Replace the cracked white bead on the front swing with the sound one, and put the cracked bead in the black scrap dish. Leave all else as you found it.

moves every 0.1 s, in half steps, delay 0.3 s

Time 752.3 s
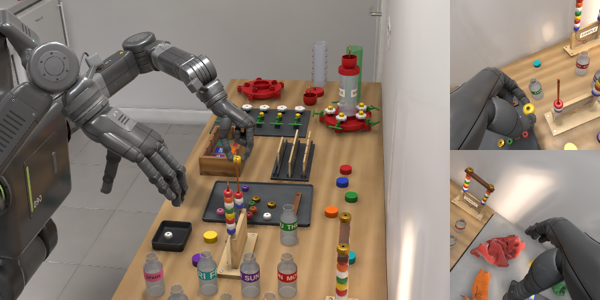C527 R466622457500600500598500480096t515488623i521606624m504606625r487607622l472604602e395622422 L501677585493594467402500520007t515468624i516438625m507455563r490458556l478459551e438638672

L501476485
hold
hold
hold
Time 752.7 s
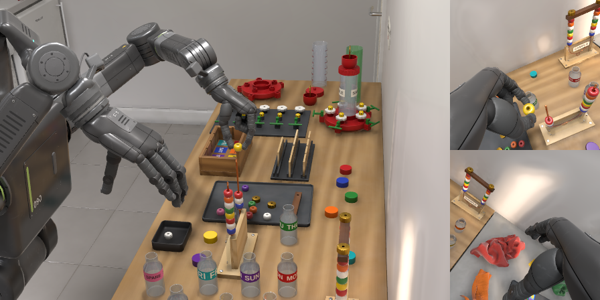C527 R467622456500600500598500481096t515488623i521606624m504606625r487607622l472604602e395622422 L502663576493594467402499520007t515468624i516438625m507455562r490458556l478459551e444630666

hold
L494498485
L491498470
L490502465
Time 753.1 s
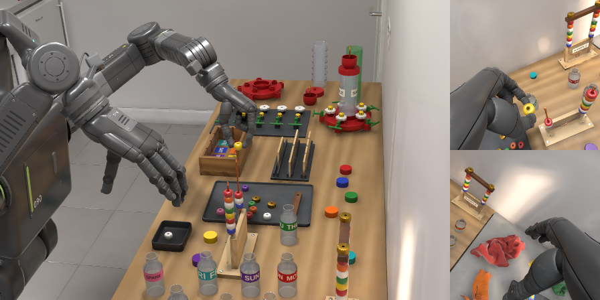C527 R467622457500600500598500481096t515488623i521606624m504606625r487607622l472604602e395622422 L502663575493594467402500520007t515468624i516438625m507455562r490458556l478459551e444630666

L492506474
L494510487
L497512497
L497516501
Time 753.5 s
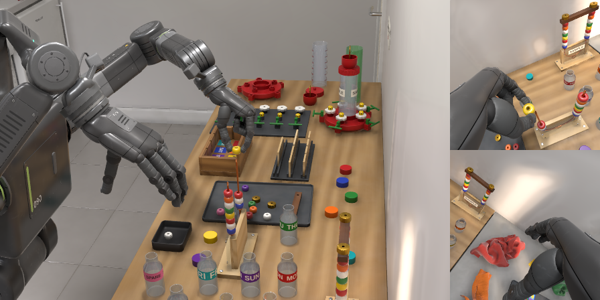C527 R467622456500600500598500480096t515488623i521606624m504606625r487607622l472604602e395622422 L501663570493594467402500520007t515468624i516438625m507455562r490458556l478459551e447628663

L497516501
L499518502
L499520504
L500528506
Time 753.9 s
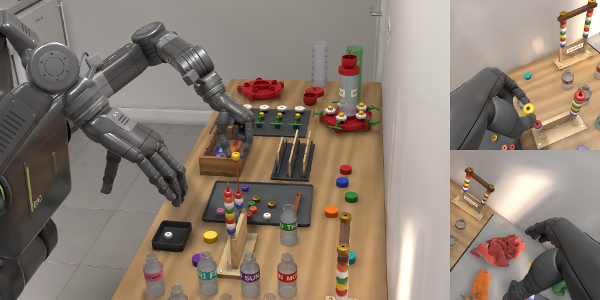C527 R467622457500600500598500481096t515488623i521606624m504606625r487607622l472604602e395622422 L501666569493594467402500520007t515468624i516438625m507455562r490458556l478459551e448629662

L499538508e496508507
L500552506e498512508
L499560502
L499562502
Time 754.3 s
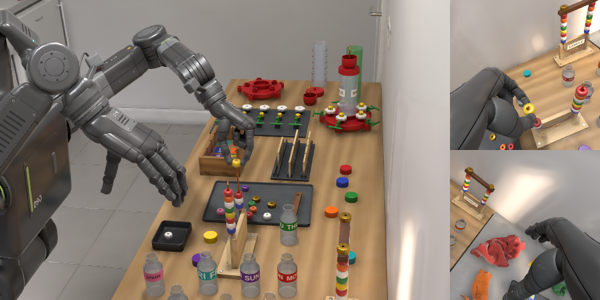C527 R467622456500600500598500481096t515488623i521606624m504606625r487607622l472604602e395622422 L501671569493594467402500520007t515468624i516438625m507455562r490458556l478459551e448631663

L499554502
L497538501
L497524501
L500508500
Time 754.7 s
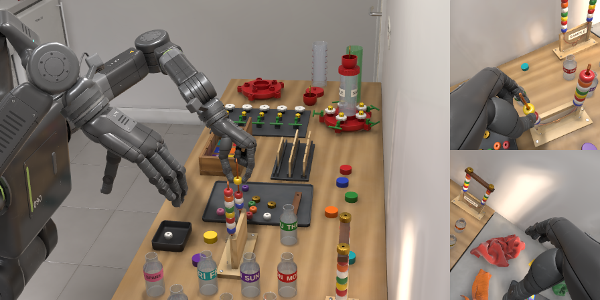C527 R467622457500600500598500481096t515488623i521606624m504606625r487607622l472604602e395622422 L501684570493594467402500520007t515468624i516438625m507455562r490458556l478459551e448635664

hold
hold
L497498501
hold
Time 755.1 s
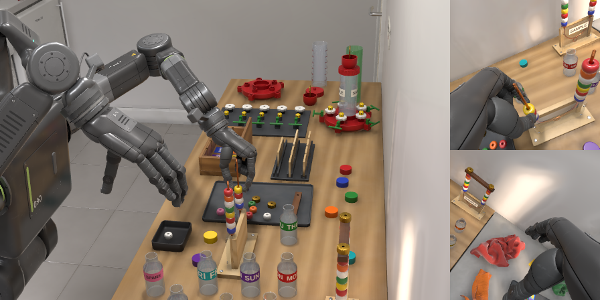C527 R467622457500600500598500481096t515488623i521606624m504606625r487607622l472604602e395622422 L501689570493594467402500520007t515468624i516438625m507455562r490458556l478459551e449637664

Lt501495499i501505499
Lt500501500i500501500
Li500499500
Lt500501500i500498500
Lt500502500i500498500
Lt500503500i500497500
Lt500503500m500500501
